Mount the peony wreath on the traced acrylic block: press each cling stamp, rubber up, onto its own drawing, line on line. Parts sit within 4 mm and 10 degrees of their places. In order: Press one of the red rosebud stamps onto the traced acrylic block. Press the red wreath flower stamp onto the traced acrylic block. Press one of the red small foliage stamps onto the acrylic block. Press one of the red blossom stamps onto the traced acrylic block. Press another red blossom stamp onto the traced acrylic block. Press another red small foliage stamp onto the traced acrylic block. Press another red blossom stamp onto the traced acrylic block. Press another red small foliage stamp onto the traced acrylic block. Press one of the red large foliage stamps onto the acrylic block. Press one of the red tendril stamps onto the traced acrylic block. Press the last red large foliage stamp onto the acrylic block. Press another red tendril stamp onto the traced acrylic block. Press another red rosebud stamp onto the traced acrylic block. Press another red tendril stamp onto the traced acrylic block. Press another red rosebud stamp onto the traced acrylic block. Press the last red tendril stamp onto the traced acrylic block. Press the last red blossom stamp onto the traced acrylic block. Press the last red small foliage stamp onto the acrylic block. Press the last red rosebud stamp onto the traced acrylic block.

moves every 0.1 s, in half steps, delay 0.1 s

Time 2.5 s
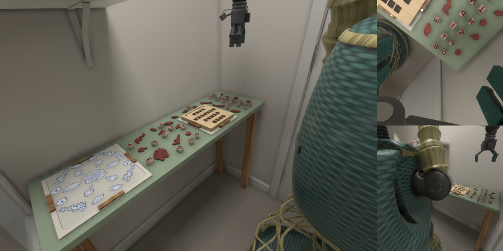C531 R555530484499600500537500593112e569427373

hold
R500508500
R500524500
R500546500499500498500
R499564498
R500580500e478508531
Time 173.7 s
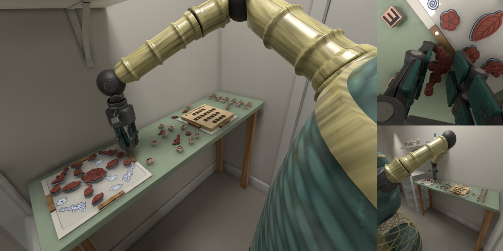C531 R435595378500600498401500513028e539488410

R511508407498490499500e474490482
R509508423498492499500
R506508440496494501500
R505506459498494501500
R504504476
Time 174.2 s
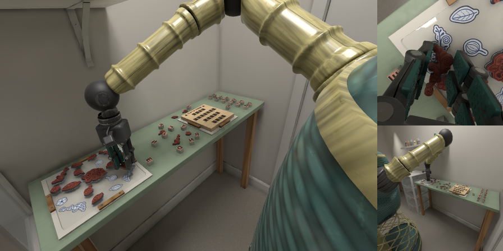C531 R437598357500600496400500505028e534486405

R501500489498498501500
R501500496
hold
hold
R501512502
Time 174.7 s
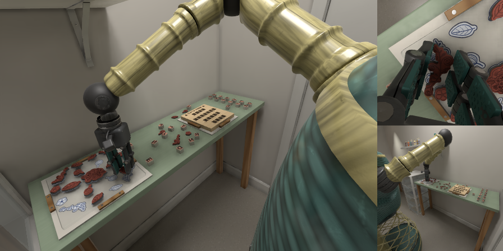C531 R438598355500600496400500503028e533486405

R501524502
R501528502e491516505
R500524500e490514503
R500518500e492510502
R500514500e494508502
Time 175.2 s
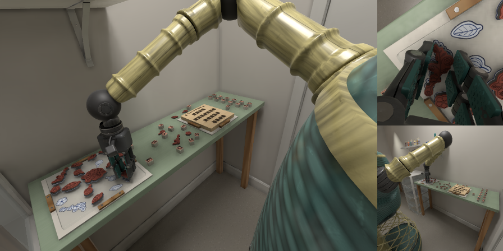C531 R438604355500600496400500503028e531489406

R500512500e494506500
R499510498e496504499
R499504498e498504501
R500502500500498500511e501502502
R500500500e501502502
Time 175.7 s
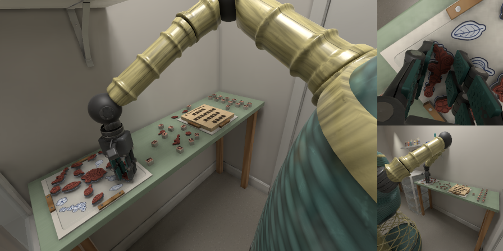C531 R438605355500600496400500504028e531489406

R499500498500500500500e501502502
hold
hold
hold
R500486500
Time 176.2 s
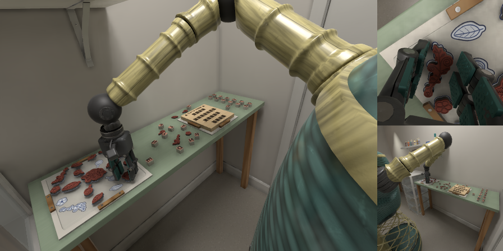C531 R438605355500600496400500504040e531490406

R501472502
R503462510500506500500
R506462521500512500493
R510472543500520500500
R516484562502526499500e542494515
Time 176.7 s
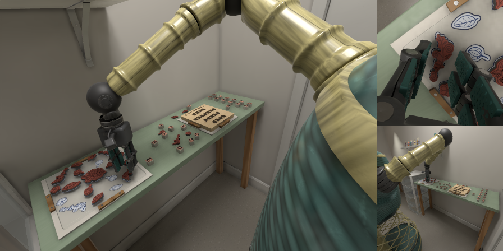C531 R439597360499600496401500513033e537485407

R520490578502528499500e547500520
R523492589502528499500e552500521
R525492595502530499500e554500520
R526494599502530499500e551502519
R525496601501528498500e549504517
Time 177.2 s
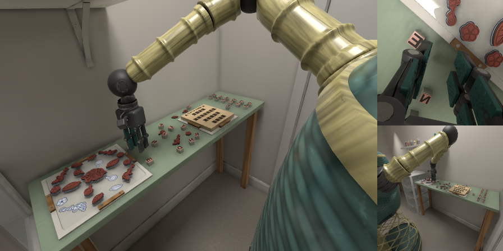C531 R445595385498600498408500539033e551485412

R526500601501528498500e544508517
R525504601504528499500e542508515
R526506601504528499500e535510513
R525506595502530499500e530510512
R521508588502530499500e524510510
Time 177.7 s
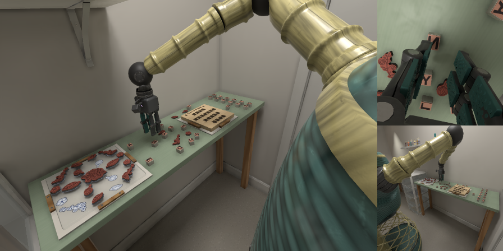C531 R453596412499600499422500563033e562488417

R518508572503526497500e514508506
R515506554503522497500
R508504537502518499500
R504502522502512499500
R503500510502506499500
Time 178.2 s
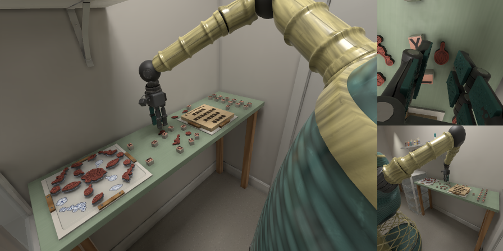C531 R456597426500600500436500577033e565490418

hold
hold
hold
R498500501500500500488
hold
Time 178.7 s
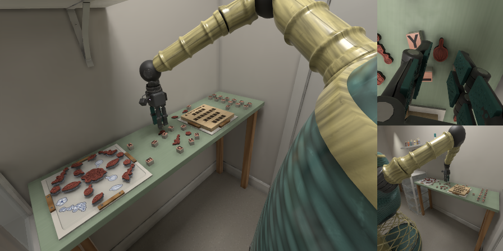C531 R456597427500600500437500577028e565490418

hold
hold
R499502498
R500516500
R500530500
R500538500
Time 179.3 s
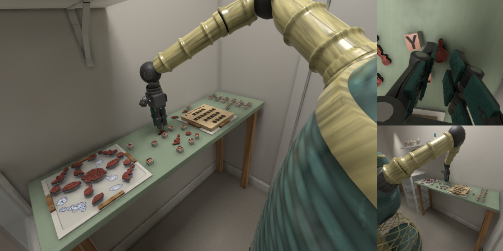C531 R456601427500600500437500577021e564491418

R500536500500498500500
R498526501e496516507
R500514500e500512506
R499506498
R499502498500500500512
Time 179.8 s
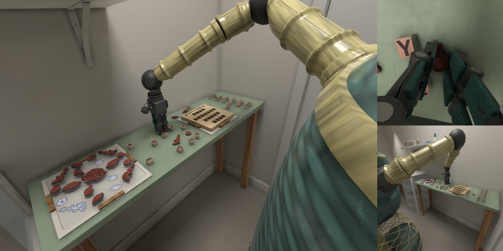C531 R456607427500600500436500577021e562494419

hold
R500500500
hold
hold
R499504498
R499510498
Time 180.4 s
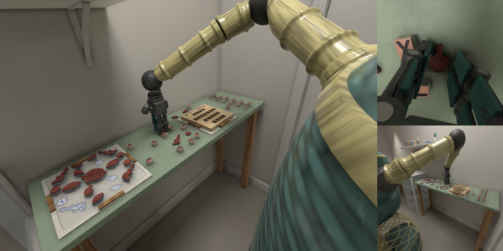C531 R456607427500600500436500577033e562494420

R500510500
R500506500
R500506500
hold
hold
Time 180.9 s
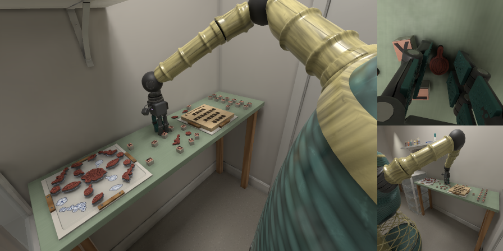C531 R456608427500600501436500577033e562495420

R500506500500500500467
hold
hold
hold
hold
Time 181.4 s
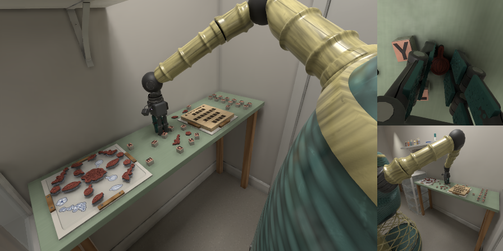C531 R456609427500600501436499577023e561494419

hold
R500490500
R500476500
R499458496500502500500
R497450490500506500500e510480493
R489454474498514501500
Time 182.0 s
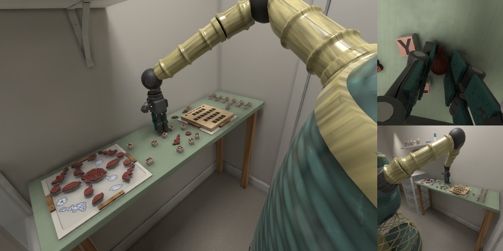C531 R456602427500600501437499578023e564491418

R482466457498522501500
R472478439500528500500
R466484424500532500500e461468474
R462490411498534501500e454470471
R459490408499534502500e448466465
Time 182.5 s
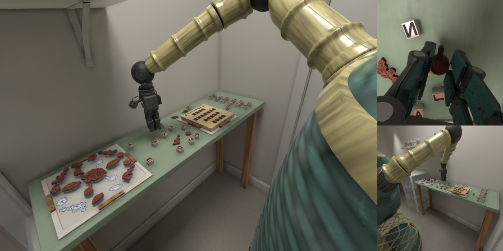C531 R449595411499600500458500591023e555482412

R459492406499534502500e445466460
R458494404498534501500e442468456
R460498403500534500500e439470453
R458500404501534502500e438470449
R458504404499534502500e435472446
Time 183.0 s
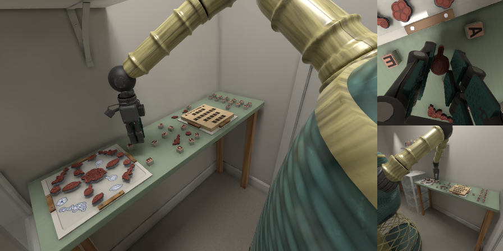C531 R438594385498600501490499599023e538473399

R461506405499534502500e434474444
R462508411499534502500e437476441
R464508419501532502500e441478440
R470508432501530502500
R476506446499528502500
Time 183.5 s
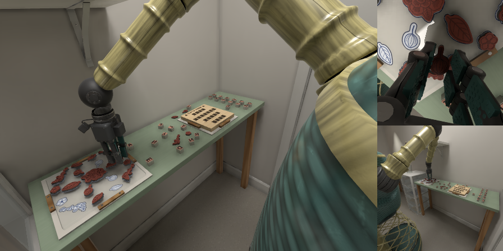C531 R428596361497600502521499598023e521466382

R486504465498522501500
R492502479500514500500
R495500491500506500500
R499500496500502500500
hold
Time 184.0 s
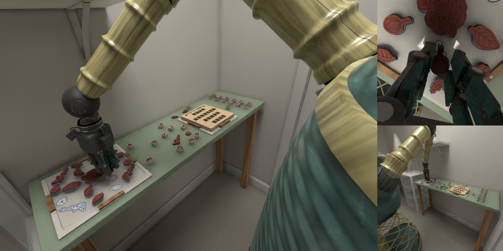C531 R424597354496600502536500593023e517464376

hold
R501512498
R503526497500502500500
R503530497
R502524499e491512505
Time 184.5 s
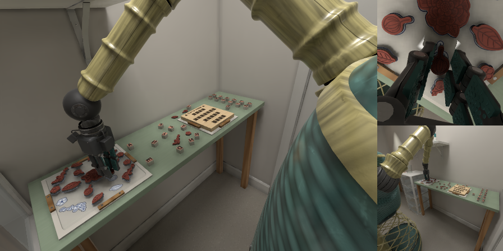C531 R425601354496600502537500593023e514466376

R502518499
R500514500
R499512498
R499510498
R501506498
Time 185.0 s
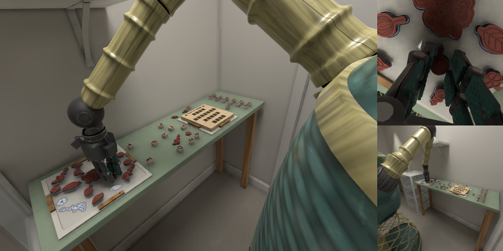C531 R425605354496600502537500593023e513467376

R499502498500500500511
hold
hold
hold
hold
hold
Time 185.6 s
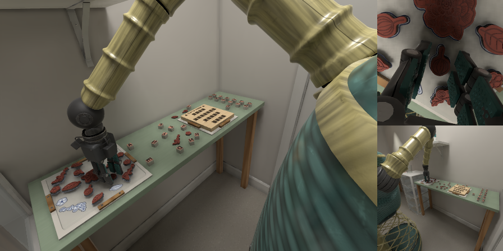C531 R425605353496600502537500593034e513467376

R502486499
R502472501500502500500
R506462507500508500500
R513462515500514500505
R525472530500522500500e536480509
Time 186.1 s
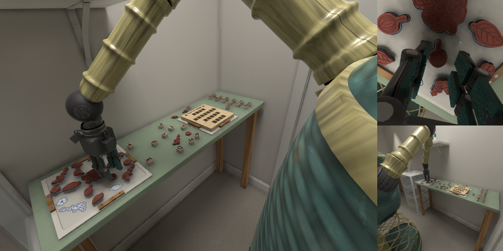C531 R427598355496600502542500591037e517463375

R539486541499530498500
R548492553499534498500
R552490560499534498500
R558490567499534498500e553482518
R561494570499534498500e554484522
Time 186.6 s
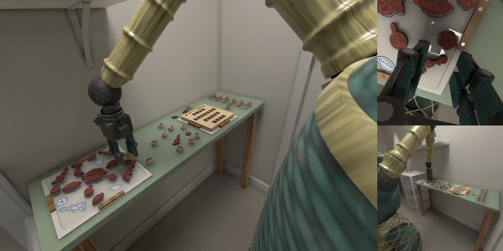C531 R440595370498600502568500574039e530457379

R563496569499534498500
R561496570499536498500
R563500567499536498500e548488515
R563502569499534498500
R562506572499534498500
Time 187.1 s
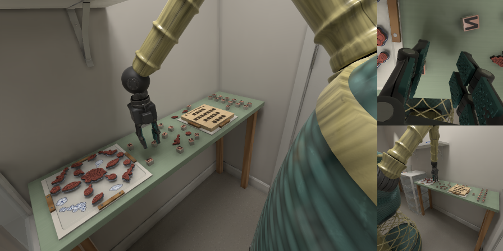C531 R458595389499600501588500547039e544454383

R559506569499534498500
R558506565499534498500e539498514
R554508559499534498500e535500513
R545508550500532500500e525498507
R534506538500528500500
